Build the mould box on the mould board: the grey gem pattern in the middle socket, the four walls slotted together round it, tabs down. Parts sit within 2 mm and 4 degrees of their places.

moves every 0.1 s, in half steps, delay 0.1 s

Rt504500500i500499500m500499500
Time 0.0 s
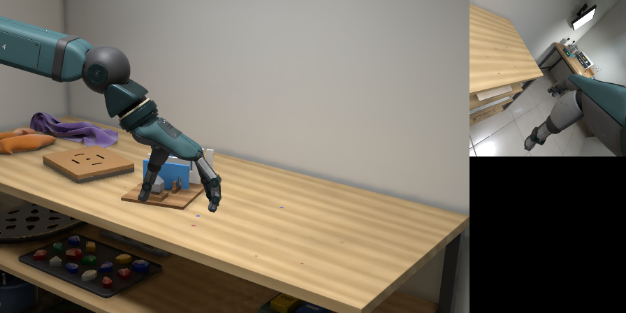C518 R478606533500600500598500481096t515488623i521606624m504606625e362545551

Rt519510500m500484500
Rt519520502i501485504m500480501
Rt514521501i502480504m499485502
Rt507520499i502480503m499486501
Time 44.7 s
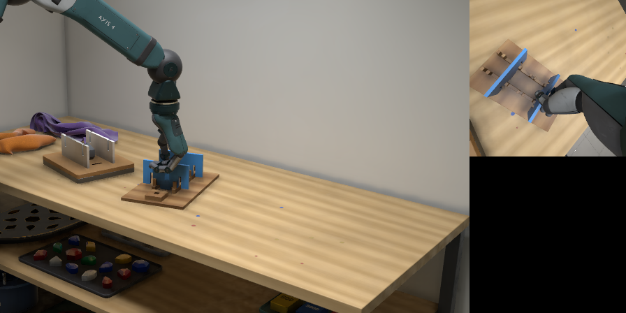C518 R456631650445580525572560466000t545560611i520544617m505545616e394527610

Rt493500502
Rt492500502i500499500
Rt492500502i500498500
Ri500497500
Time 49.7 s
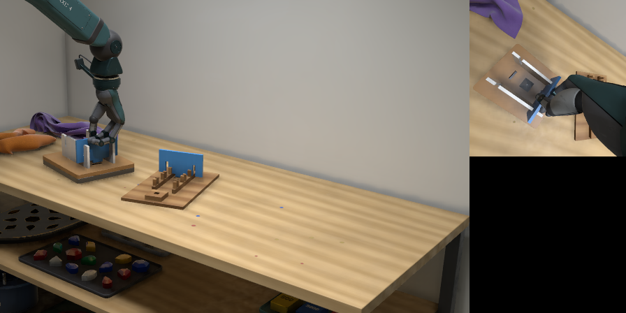C518 R416628679451580465565560546000t541559614i520543619m505545616e375521623

R500512502
R500506500
R500502498
R500502498
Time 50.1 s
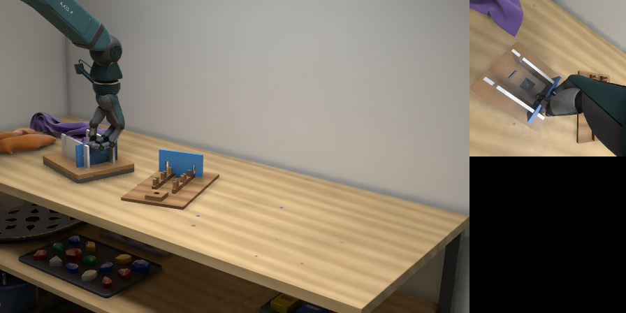C518 R415630679451580466565560546000t541559614i520543619m505545616e376522624

hold
hold
hold
Rt505488505i500499500
Rt505487505i500499500
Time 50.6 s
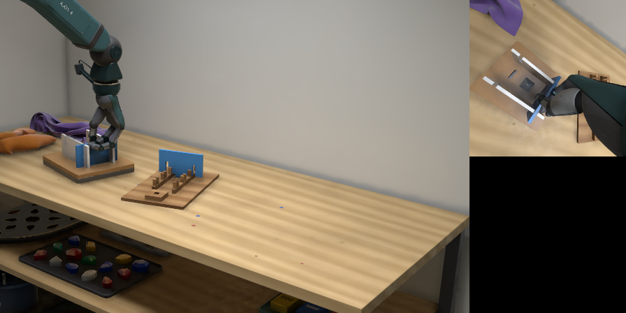C518 R415630679451580466565560546000t541558615i520543619m505545616e376522624

Rt505487505i500501500
Rt505491502i500501500
Rt505501498
Rt506506496
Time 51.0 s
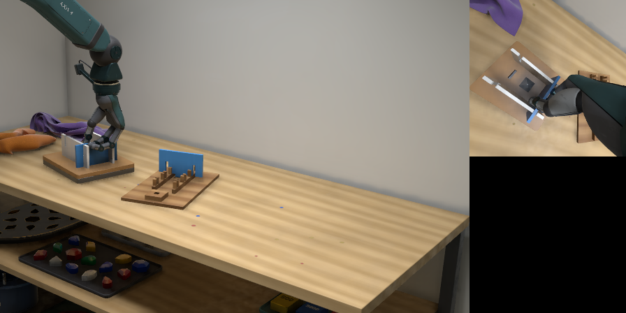C518 R416630679451580466566560546000t548544620i520543619m505545616e376522624

Rt506507495
Rt506505496
Rt506503497
Rt506502497
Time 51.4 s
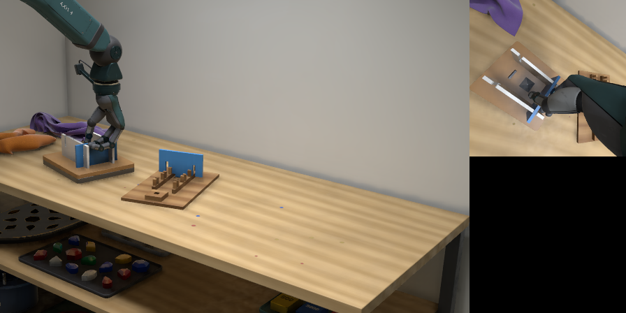C518 R416630679451580466566560546000t556551614i520543619m505545616e376522624

Rt506501497
Rt506501497
Rt505501497
R502498498
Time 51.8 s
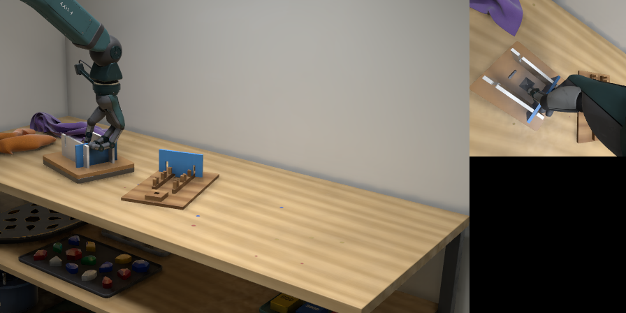C518 R416630679451580466566560546000t563553611i520543619m505545616e376522624

R505490495500502500500
R509468495500506500500
R519450495500514500500t497498502
R550462491500534500500t495497503
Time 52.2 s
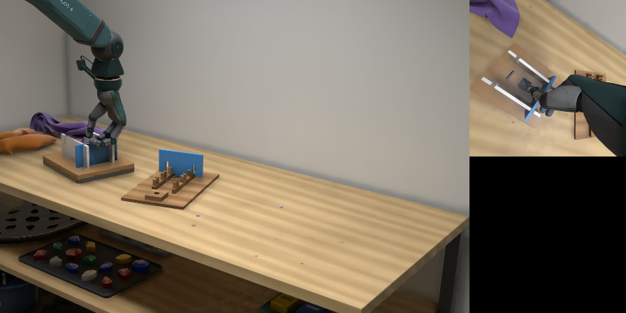C518 R416627678450580467566560544000t565553609i520543619m505545616e376521623

R584488482500554500500t495497503
R603504478500566500500t496498502
R605506478500568500500
R607508478500570500500
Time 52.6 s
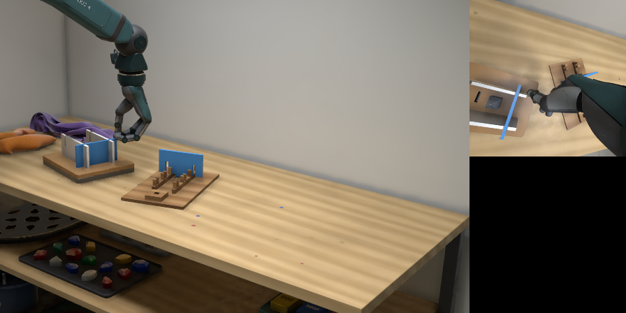C518 R434623675441580489579560515000t559550613i520543619m505545616e382523621

R608510476500568500500
R610510477500568500500
R603508478500564500500
R566506485500542498500
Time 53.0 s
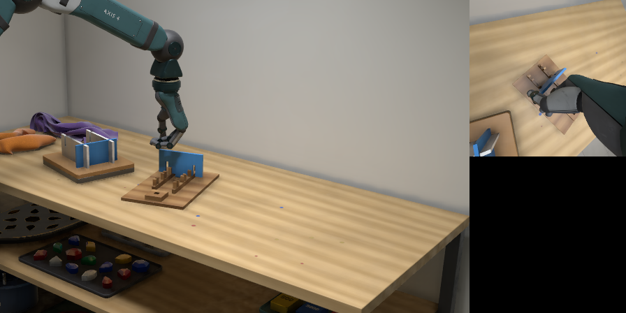C518 R457625672442580518576561475000t559550613i520543619m505545616e393532620

hold
R500498502
hold
R502500500500500500500t492510497i500500499
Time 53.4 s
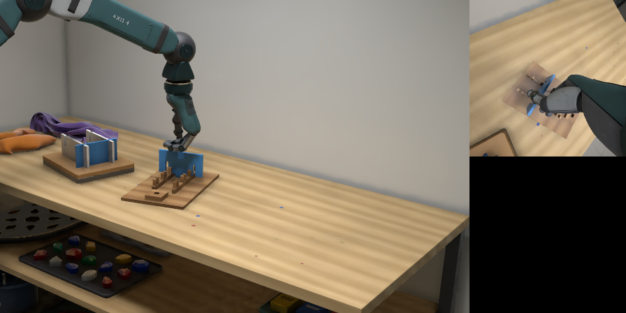C518 R462625671445580525572560466000t559550613i520543619m505545616e398536619

Rt492512496
hold
hold
hold
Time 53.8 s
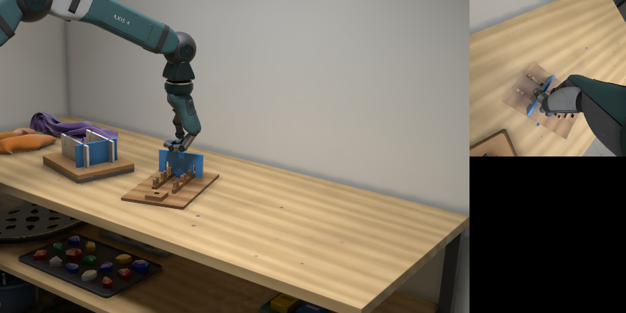C518 R462625671445580525572560466000t551561609i520543618m505545616e398536619

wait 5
R500512500t500499501
R500524502
R500530502
R500526500
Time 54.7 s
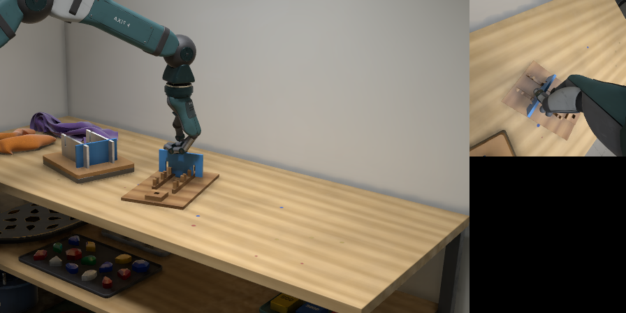C518 R462627671445580525572560466000t551561610i520543618m505545616e398537620

R502518500
R503510505
hold
hold
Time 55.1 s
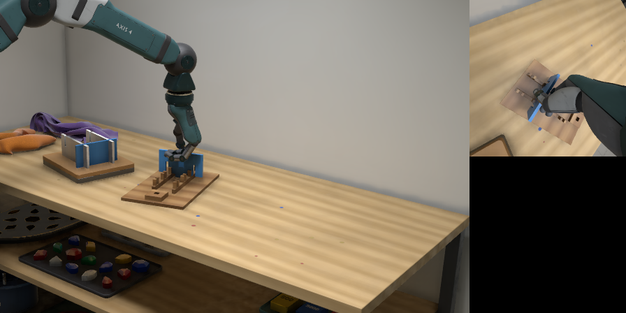C518 R463631671445580525572560466000t551561610i520543618m505545616e399539621

hold
Rt492500502
hold
Rt492500502
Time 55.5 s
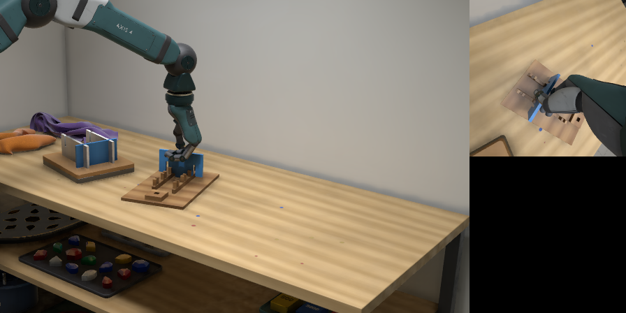C518 R463632672445580525572560466000t547561611i520543618m505545616e399539621

R500500500t492500502
Rt492498503i500501500
Rt492497503
Rt492497504
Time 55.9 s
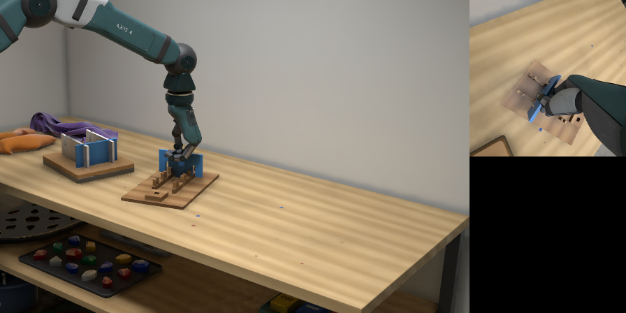C518 R463631672445580525572560466000t540560613i520543617m505545616e399539621

Ri501502501
Rt493497503
Ri500501501
hold
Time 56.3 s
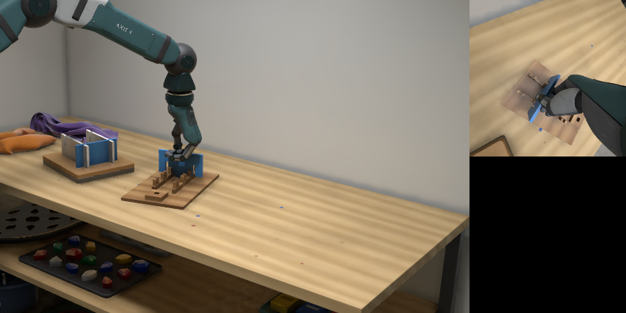C518 R463631672446580526572560466000t541559614i520543618m505545616e399539621

hold
R500492500
R500480500
R500460500
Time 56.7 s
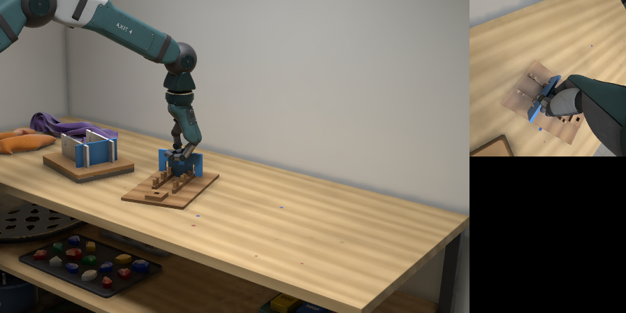C518 R463630672445580525572560466000t540559614i520543618m505545616e399539621

R500444500
R498424502500498500500
R487414506500494500500
R454428520500480500500
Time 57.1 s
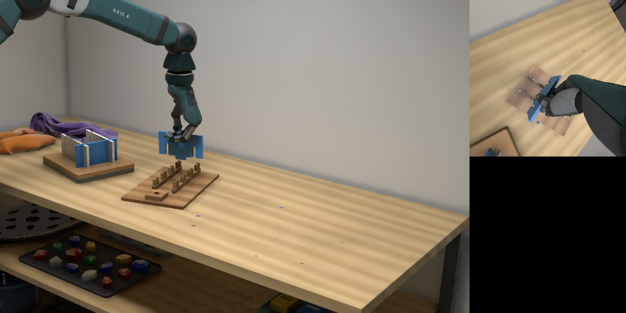C518 R463617672445580525573560467000t540559614i520543618m505545616e397535619

R425454532500468502500
R441478526500474502500
hold
R500500500
